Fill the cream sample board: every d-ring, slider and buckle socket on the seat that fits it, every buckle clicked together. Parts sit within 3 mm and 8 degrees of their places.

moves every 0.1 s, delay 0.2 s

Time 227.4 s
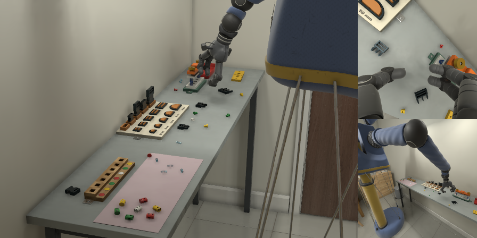C520 R531658801469593519468471590049t500463659i515535661m485535661e644518751

R521505521496490479500
R520507521495490480500
R514508514496493485500
R506509505498497491500
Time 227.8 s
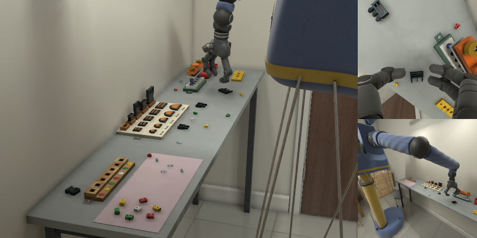C520 R542661812497599512448488585049t500463659i515535661m485535661e632533751

R503506500
hold
R500498498501500499500
hold
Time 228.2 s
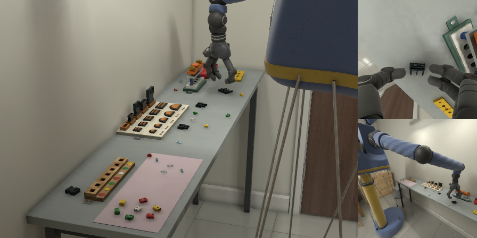C520 R547665816511599508442500581049t500463659i515535661m485535661e622542751

hold
R501502499
R501507499
R501514499
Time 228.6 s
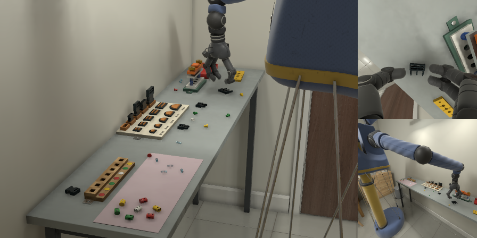C520 R547665816512599508442500581049t500463659i515535661m485535661e621542751

R501520499
R501519498
R501513498
R501505499
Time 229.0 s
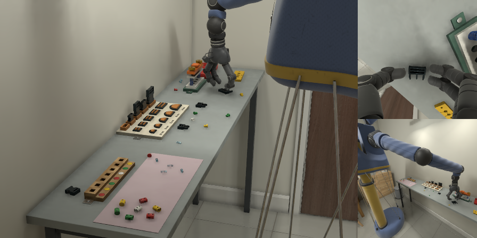C520 R547672816512599508442500581049t500463659i515535661m485535661e619546750

hold
R500498498
Rt500505499i500495499m500495499
hold
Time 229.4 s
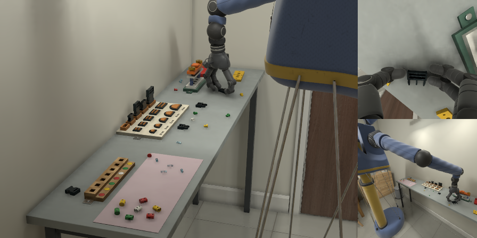C520 R547676816512599508442500581049t500463659i515535661m485535661e618548749

hold
Rt500504500i500495500m500495500
Rt500503499i500499499m500498499
Rt500504499i500499499m500498499
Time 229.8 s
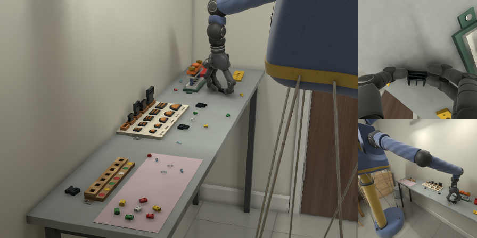C520 R547676816512599508442500581041t500467659i515530660m485531660e618548749

Rt500504499i500499500m500497499
R501497499t500504499i500499500
Ri500498500m500496499
R500496499t500505498m500495498
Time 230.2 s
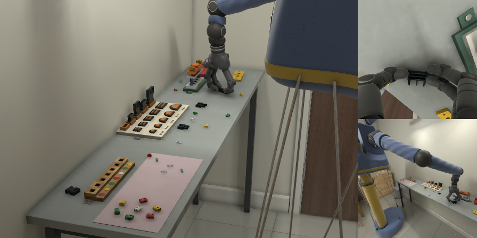C520 R547676816512599509442500581038t500469659i515528659m485531660e618548749

R500495498i500498499m500494498
R501492498t500505498i500498499m500493498
R501488499t500506498i500498499m500492497
R501480499
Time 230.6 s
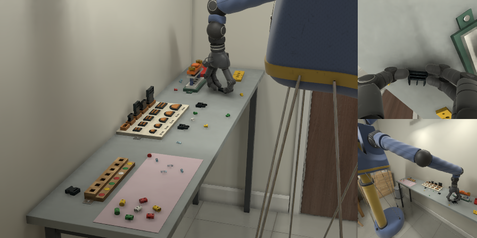C520 R547675816512599508442500581037t500470659i515527659m485532661e618548749

R501476499t500507498i500498500m500491497
R501480499
R500488499t500508496i500497499m500490496
R500494499
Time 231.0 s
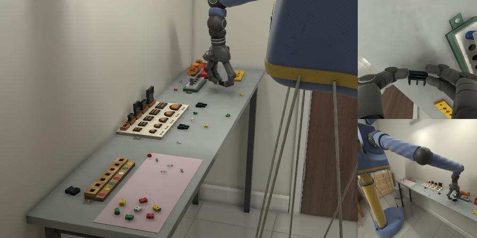C520 R547667816511599509442500581035t500470659i515525658m485532661e621544750

Rt500509496i500497499m500488496
hold
Rt500509496m500486495
hold
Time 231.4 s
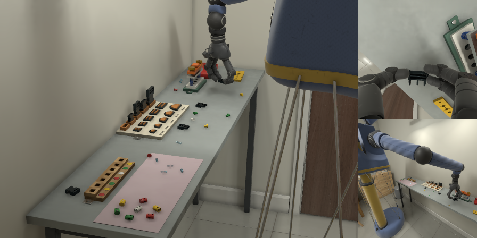C520 R547666816512599508442500581034t500471659i515522658m485533661e621543750

hold
R501497498
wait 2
R499492496500501502500
R495487492501502504500t500513495i500496499m500482493
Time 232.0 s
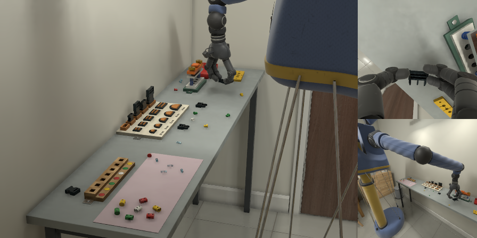C520 R547665816512599508442500581033t500472659i515521657m485533661e621542750

R487485483504505509500t500513494e521480502
R480487473505507515500
R475488468505508519500t500513494i500498499m500480492
R472489466504509521500t500514493i500498499m500479491
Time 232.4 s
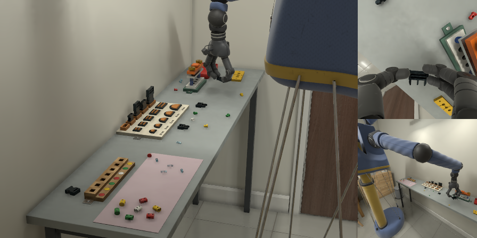C520 R544662812505599511446494584031t500472659i515519657m485533662e627537751

R470489463503510523500
R466488460503511526500
R463487456502511528500t500515492i500498499m500478490
R462487454500511530500
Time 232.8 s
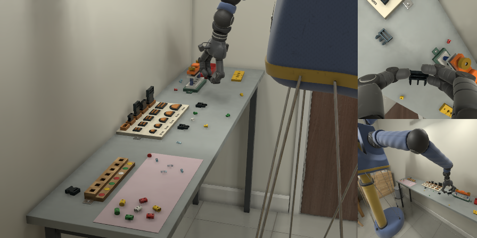C520 R531657798479596519462474589030t500473659i515516656m485533662e641522751

R462487454499510530500t500516492i500498499m500476489
R462488455499509530500
R461488456498508531500t500517491i500498499
R463490456497507531500
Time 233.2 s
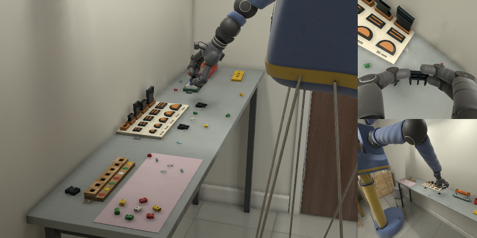C520 R513652779446580526491464593029t500473659i515515655m485534662e646513751

R462490456496506531500t500518491m500475489e501557489
R463490457495505530500
R462491460495504529500
R461498466496503525500i500499500m500474487
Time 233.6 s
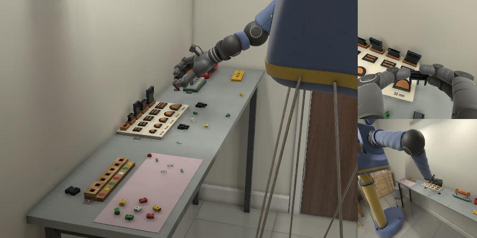C520 R496647760420552530516471594028t500473659i515513654m485534662e647529748

R460504474497501521500
R464511484498500515500
R471515493499500510500e481546481
R482511498e486527489
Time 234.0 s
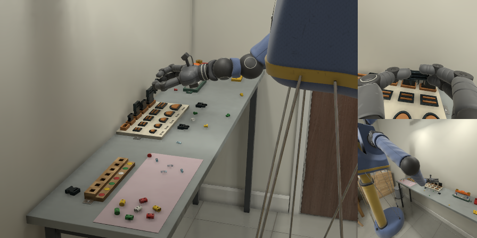C520 R479645746407523530528486595027t500474660i515513654m485534663e644560738

R492505500e493512495
R498500500
R500499499
hold
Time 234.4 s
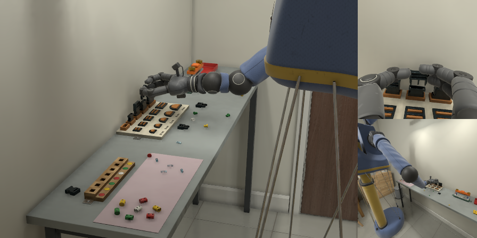C520 R470650744406515530529490595027t500474660i515512654m485534663e639573732

hold
R500498499
hold
R500498499
hold
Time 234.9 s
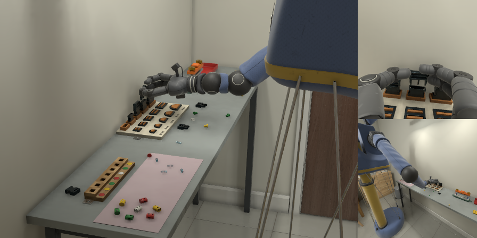C520 R469650744406515530529490595027t500474660i515512654m485534663e638574732

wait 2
R500500500500501500500
R500502500
R500502500500501500500
R501502499
R501502499501501499500
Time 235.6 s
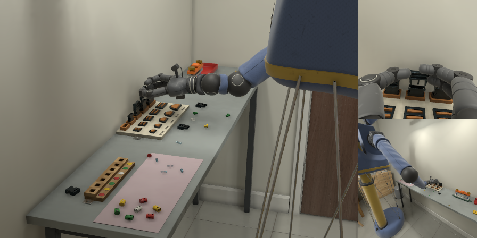C520 R469652745406515531530490595027t500474660i515512654m485534663e638575732

R501502499
R500501498500500500500
R500501497499500501500
R500500498497500501500
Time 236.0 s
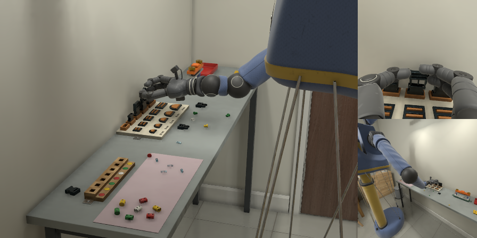C520 R469653745407516532531489595027t500474660i515512654m485534663e638576731

R501501500496500501500t500516491m500473486
R501501502496500501500
R501501501496500501500
hold
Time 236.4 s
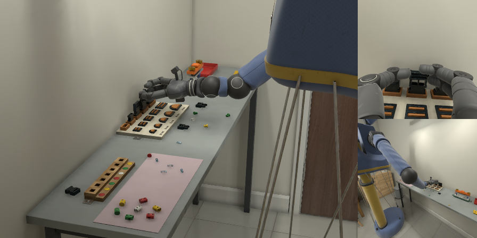C520 R469654745406516531531494595027t500474660i515512654m485534663e638577731

R501499499
R501498499
hold
hold
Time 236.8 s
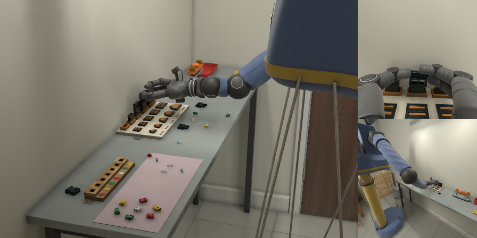C520 R469655745406516531531497595027t500474660i515512654m485534663e638577730

R501501499
R501504499
R500506499
R500507498
R500507498
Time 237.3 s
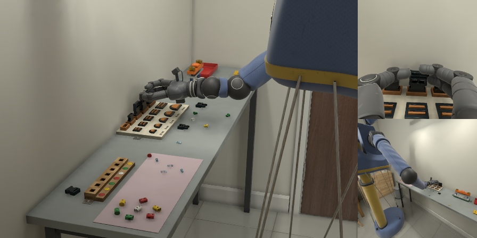C520 R470656746406516531531497595027t500474660i515512654m485534663e638577730

R501505499
R501503499
hold
R500500499
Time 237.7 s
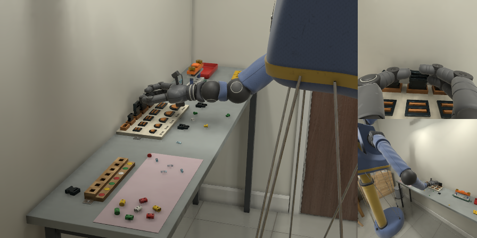C520 R470659745406516531531497595027t500474660i515512654m485534663e637580729

R500498499
R501496499
R501494499
hold
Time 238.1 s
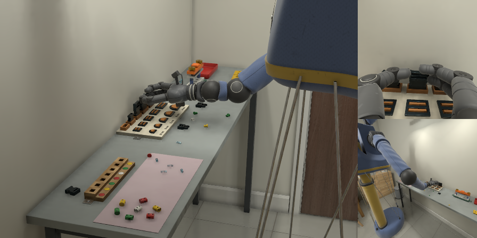C520 R469659745406516531531497595027t500474660i515512654m485534663e637580729

hold
hold
hold
R500500499t500512494m500480491
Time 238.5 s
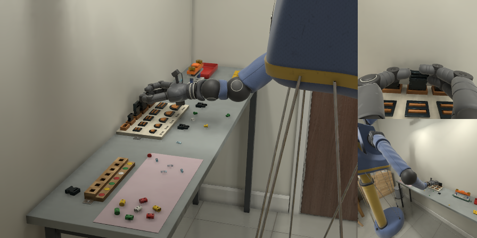C520 R470658745406516531531497595027t500474660i515512654m485534663e638579729

R500501499t500504498m500492497
Rt500499500i500501500m500501501
R502498499t500498500i500502500m500502504
R506495497t500496500i500504500m500503505e502495503
R513491495t500490500i500513502m500508512e507490505
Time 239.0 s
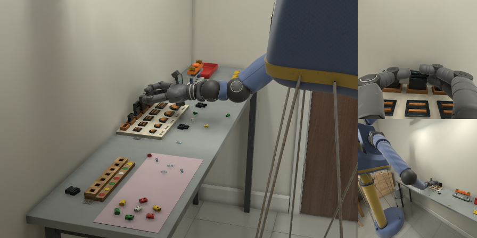C520 R469658745406516531531497595027t500474660i515512654m485534663e638579729

R528485490i500518505m500505508e517480508
R543479486i500517505m500503503e526470510
R550481484500500501500i500511504m500498495e527468509
R549488484i500506502m500496492e523472506
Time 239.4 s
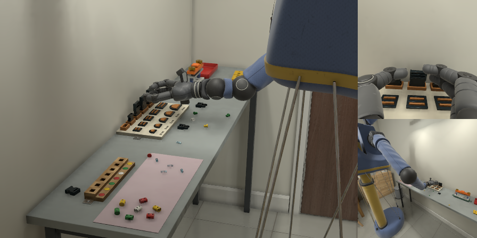C520 R476655744406517531531497595044t500466660i515523656m485542673e642574731

R536494488m500495490
R520498493m500496492
R508499497
hold
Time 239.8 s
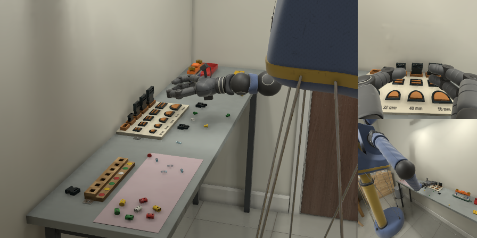C520 R496650738406516531531497595050t500463660i515534660m485537666e652561735

hold
hold
hold
B495499503
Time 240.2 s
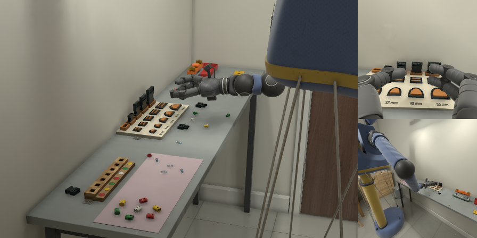C520 R498650737406516531531497595049t500463660i515534660m485535661e653561735

B486498510
B475497517
R503497498 B466495523
B458493529
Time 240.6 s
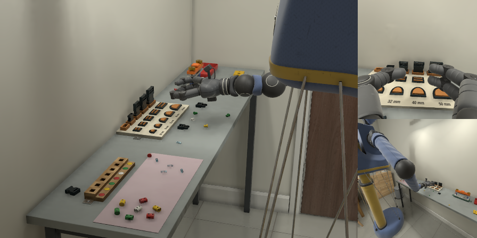C520 R498650734406516529529497596049t500463660i515534660m485535661e653561735

B450491534
B444490538
B440489542
B436488544
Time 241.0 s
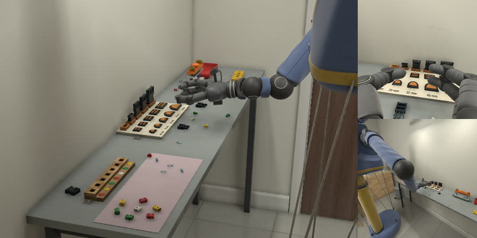C520 R502650720403516520520497598049t500463660i515534660m485535661e656560735

B435488544
B436489544
B437489543
B440489540
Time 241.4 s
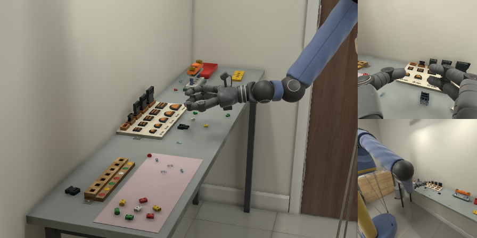C520 R509650701401516507506497600049t500463660i515534660m485535661e659561737

B445490537
B452492533
B460493528
B468495522
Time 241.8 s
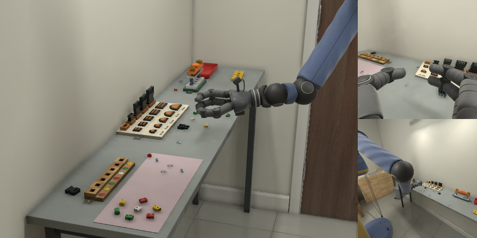C520 R518650685401516495494497600049t500463660i515534660m485535661e663561739

B477496516
B488498509
hold
hold
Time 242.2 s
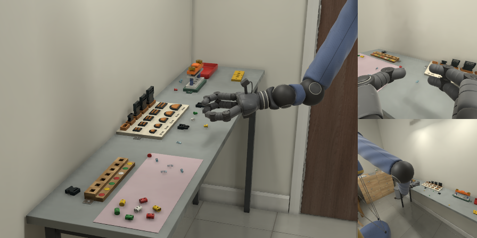C520 R523649677402516488488497599049t500463660i515534660m485535661e664561740

hold
hold
hold
hold
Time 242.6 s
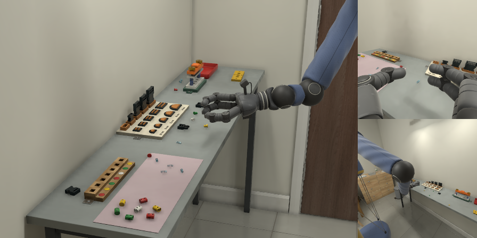C520 R522650677402516488488497599049t500463660i515534660m485535661e664561740

hold
hold
R498499497502500499500t500503499i500497500m500497499
R494499493506499498500t500510499i500495500m500495499
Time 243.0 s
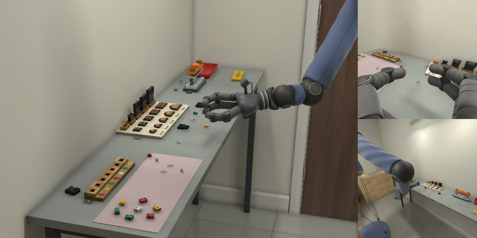C520 R523650677402516488488497599049t500463660i515534660m485535661e664561740

R484499483514497495500i500495500
R474500473521495491500t500502500i500495500m500495500
R465502466528492488500t500502500i500495500m500495500e481507495
R459503461532489486500t500500499i500499499m500499499e486522488
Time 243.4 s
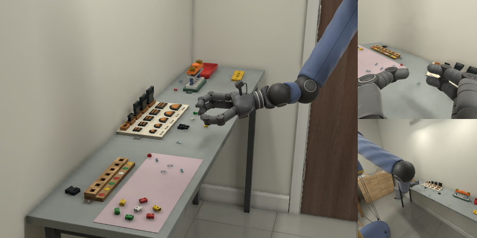C520 R517651672403523488484483597036t500472659i515530660m485531660e662561740

R457501458533487484500t500507497i500495498m500495498e486536479
R458501460532485484500t500500499i500498499m500498499e481543472
R459501462530483485500t500504498i500494498m500494498e473545466
R462502464527483485500t500498502i500500501m500500501e465545460
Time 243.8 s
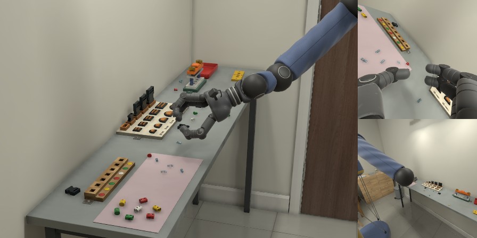C520 R498653655412547491463445575030t500474657i515526659m485526659e655572733

R464501465524482486500t500502500i500498500m500498500e459543455
R465501466522481486500t500498502i500502502m500502502e454541450
R467502468520482486500t500499501i500502501e449537445
R467502468519481487500e446532440
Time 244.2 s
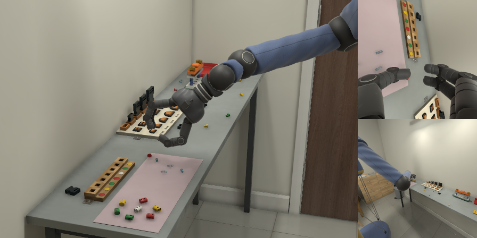C520 R482655639426567493435432535027t500474658i515524659m485524659e641593715

R467502468518481487500e443527435
R467501468517480487500e440520430
R467501468515479487500e439512428
R467502468515479486500e437504427
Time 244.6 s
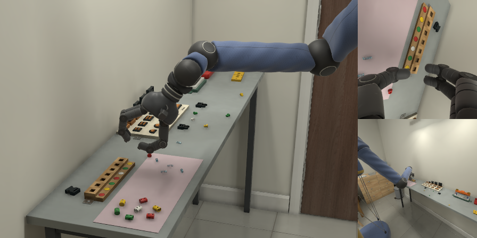C520 R467657626442581495419442494030t500473659i515525660m485525660e618608689

R466503468514478486500e435494425
R465502466513476485500e434482426
R465502465512475485500e434471431
R466502467511476486500e439463441
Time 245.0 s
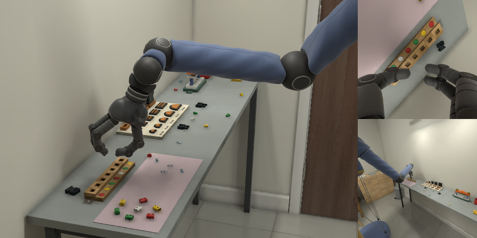C520 R451660612461592497418464455030t500473659i515525660m485525660e592610657

R468503469509477487500e443455451
R471503471507478488500e448450460
R474504475506481489500e453447466
R480505482504485492500e463453475
